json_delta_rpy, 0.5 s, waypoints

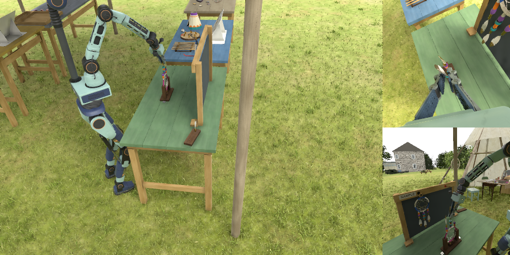R 579 10 319, 38 32 -87, 64 -77 0, 11. Base. Camera -333 -1994 1360, 39 68 -62, 85 -52 -5

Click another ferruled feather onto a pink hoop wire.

{"arm": {"position": {"x": 1.9, "y": 0.1, "z": -17.6}, "rotation": {"roll": 0.0, "pitch": -0.2, "yaw": -0.1}, "grip": 0.00}}
